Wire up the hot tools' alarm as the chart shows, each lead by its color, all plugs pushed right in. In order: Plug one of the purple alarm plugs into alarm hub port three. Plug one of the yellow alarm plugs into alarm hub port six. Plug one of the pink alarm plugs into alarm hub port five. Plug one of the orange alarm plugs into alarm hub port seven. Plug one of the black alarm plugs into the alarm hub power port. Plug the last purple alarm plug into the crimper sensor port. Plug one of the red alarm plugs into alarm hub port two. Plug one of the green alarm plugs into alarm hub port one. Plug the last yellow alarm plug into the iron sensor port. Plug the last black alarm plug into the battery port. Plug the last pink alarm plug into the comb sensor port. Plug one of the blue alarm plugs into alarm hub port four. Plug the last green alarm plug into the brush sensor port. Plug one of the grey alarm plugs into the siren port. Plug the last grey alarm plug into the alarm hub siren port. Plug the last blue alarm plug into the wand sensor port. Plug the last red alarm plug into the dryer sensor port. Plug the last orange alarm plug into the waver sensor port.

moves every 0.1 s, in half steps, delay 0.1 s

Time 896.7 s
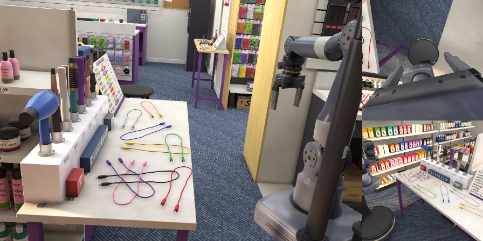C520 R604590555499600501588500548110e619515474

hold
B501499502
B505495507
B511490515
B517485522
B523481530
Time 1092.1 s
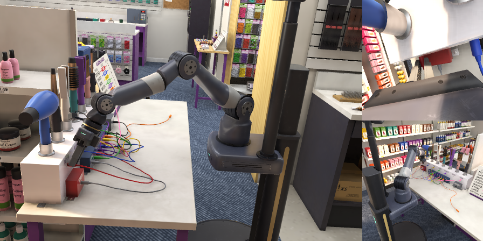C520 R415636498462584462500541591011e504558564

R492498500
R498498500498500506511
hold
R498498500
hold
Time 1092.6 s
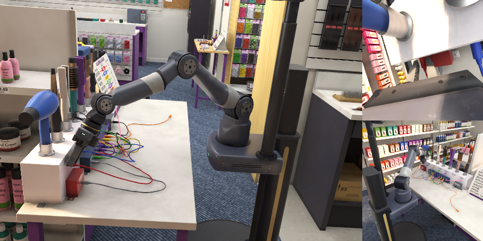C520 R414636498460583461499542591022e504557564

R504496502
hold
hold
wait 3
R504498502
hold
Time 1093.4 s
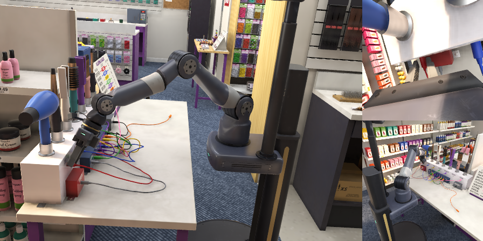C520 R414636498460583461499542591022e504557564

R504496502
hold
hold
R528470501
R554444507500502500500
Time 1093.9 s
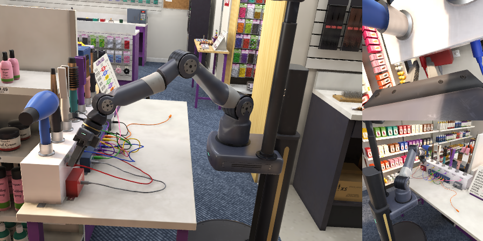C520 R415636498460583461499542591022e506554565

R571444537502508500500
R571466571504516500500
R560486599506522498500
R546502619508528498500
R539510627508530498500
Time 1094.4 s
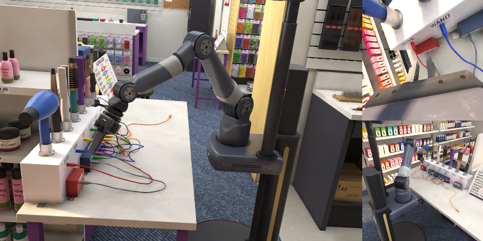C520 R432626515456584470512539591022e521535575

R537510627508530496500
R537508627508532496500
R536506625508532496500
R537502627508530496500
R537500627508530496500
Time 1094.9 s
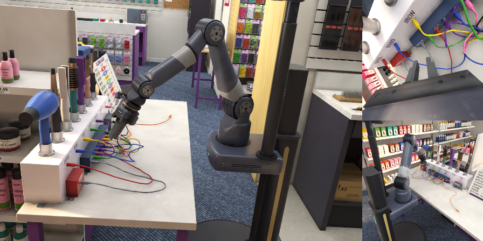C520 R442629548452587488539533586022e531525587

R539500629506532496500
R539500629506532494500
R539500629508532494500
R539500627508532494500
R541500627506532494500
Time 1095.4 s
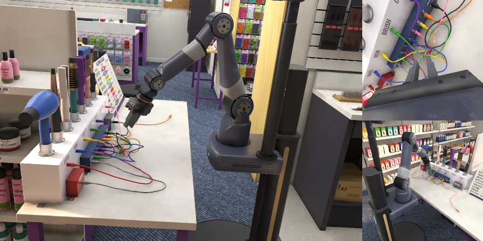C520 R453629586456590508565525571022e540520598

R541500627504532494500
R541502627506532494500
R538506625506530492500
R540512625504530492500
R540520623504532494500
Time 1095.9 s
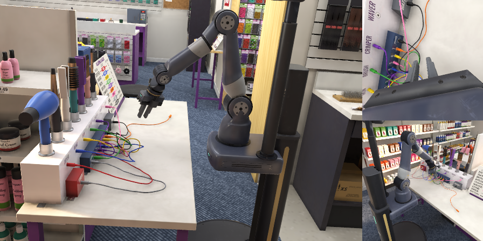C520 R463630617465591521583519553022e545518606

R538528623504532494500
R538534619504530492500
R538536617504530492500
R538536615502528492500
R536534609502528492500
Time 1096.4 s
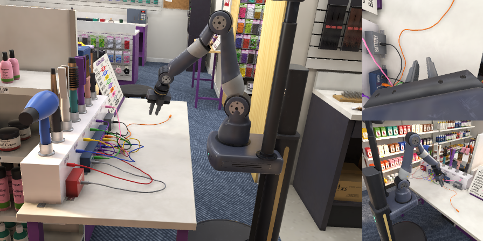C520 R474638649478593531595513528022e539521616

R536530605502528494500
R534524601502526494500
R532520599502524494500
R530516593502524494500
R530512591500524494500
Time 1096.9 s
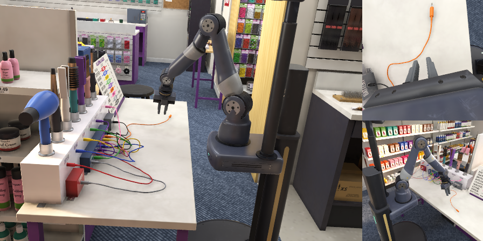C520 R483645676492593535600507505022e533526629

R530510587500522494500
R530510585500522494500
R530510585500522496500
R528510579500520496500
R517504548500512496500
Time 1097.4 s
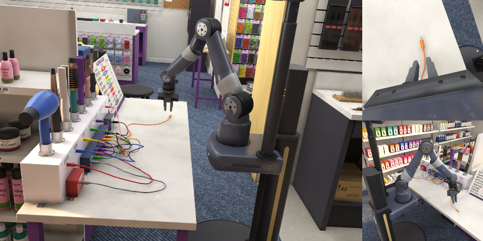C520 R491649700503594534599502484022e531532642

R506500516
hold
hold
hold
hold
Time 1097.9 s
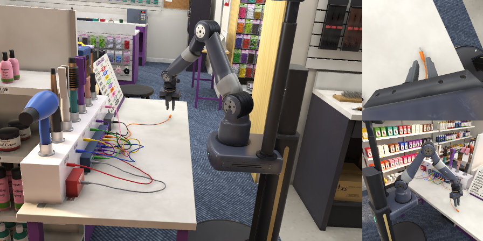C520 R492649703506594534598501480022e531533643

R500500498
R498500498
hold
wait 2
R502526512
R504550522502498502500
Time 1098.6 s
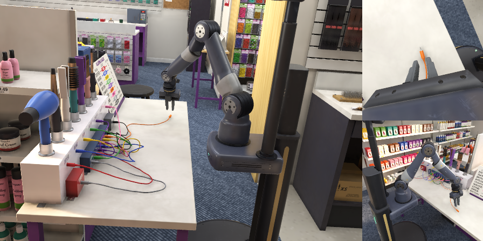C520 R492650704506594534598501481022e530534645

R504556518
R502544508
R500528502
R500514500
R502504498
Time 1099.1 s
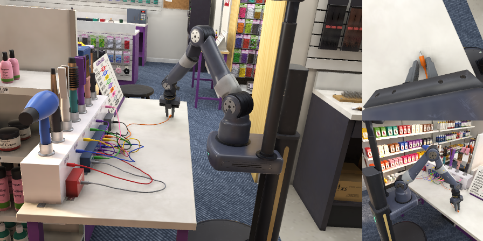C520 R492662707505594535598502481022e526540650

hold
R502500500
R500500500500500500478
hold
R500500500
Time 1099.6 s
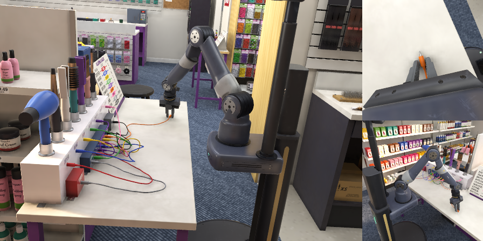C520 R492662707505594535598502481012e526540650

hold
hold
hold
R498460494500496500500
R490422484500490500500
R473416459500470500500
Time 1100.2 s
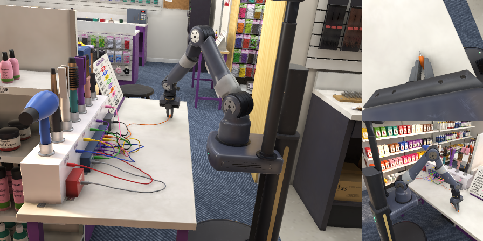C520 R492656706504594535599502484011e529535646

R453436433500450500500
R438454413500436500500
R434468405498430500500
R432474401498426500500
R432474399500426500500
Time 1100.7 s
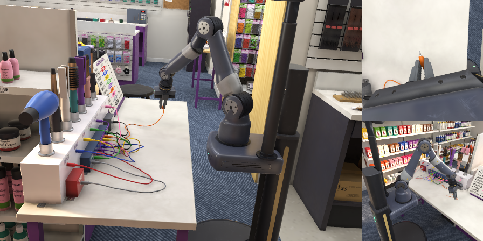C520 R475641683484594532591501542011e533526631

R430474397500426500500
R430472397498426500500
R432474397498424500500
R432472395498424500500
R430474395498428500500
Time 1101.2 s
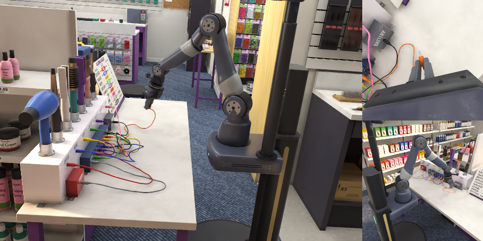C520 R457634654468594515542500591011e534523621

R428478399498432502500
R420490414498446502500
R411502428498464500500
R405514448498482500500
R409520468
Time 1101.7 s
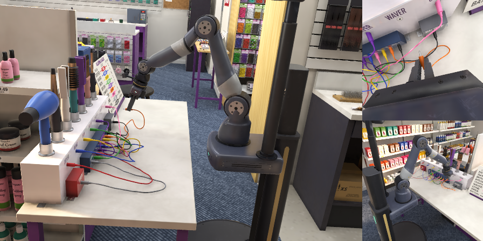C520 R437632633465594500501500600011e522529617

R420520486
R434518495
R460510501
hold
hold
